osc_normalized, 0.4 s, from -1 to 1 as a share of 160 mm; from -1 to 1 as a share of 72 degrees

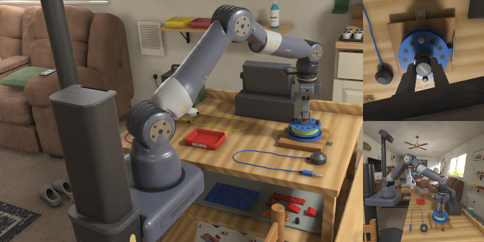R 589 -268 110, 0 0 -100, 96 28 0, 29. Base. Camera -747 -672 751, 74 52 -43, 54 -84 -9

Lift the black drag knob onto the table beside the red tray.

[0.001, -0.004, 0.012, 0.006, -0.002, 0.423, 1.00, 0.000, 0.000, 0.000]
